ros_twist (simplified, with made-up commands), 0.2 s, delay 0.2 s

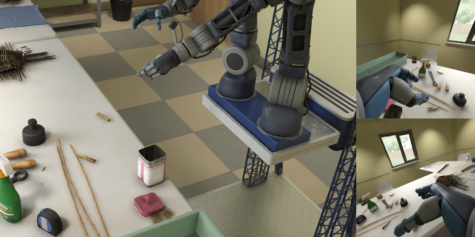R 488 -369 365, 65 63 -42, 70 -71 2, 81, tips 13 -10 103, 18 89 104, 3 90 105, -11 90 102. L 653 -49 360, 56 -58 -59, -73 -68 -2, 21, tips 13 -16 104, 13 -63 105, 5 -37 63, -9 -34 56. Camera 1208 1086 1022, -44 -71 -55, -87 48 6

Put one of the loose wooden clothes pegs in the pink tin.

right_twist: {linear: {x: 0.000, y: 0.000, z: 0.000}, angular: {x: 0.00, y: 0.00, z: 0.00}}
right_gripper: {position: 0.081}
right_thumb: {thumb_x: 0.000, thumb_y: 0.000, thumb_z: 0.000}
right_index: {index_x: 0.000, index_y: 0.000, index_z: 0.000}
right_middle: {middle_x: 0.000, middle_y: 0.000, middle_z: 0.000}
right_ring: {ring_x: 0.000, ring_y: 0.000, ring_z: 0.000}
left_twist: {linear: {x: 0.019, y: -0.172, z: -0.161}, angular: {x: 0.08, y: 0.06, z: -0.23}}
left_gripper: {position: 0.021}
left_thumb: {thumb_x: 0.000, thumb_y: 0.000, thumb_z: 0.000}
left_index: {index_x: 0.000, index_y: 0.000, index_z: 0.000}
left_middle: {middle_x: 0.000, middle_y: 0.000, middle_z: 0.000}
left_ring: {ring_x: 0.000, ring_y: 0.000, ring_z: 0.000}
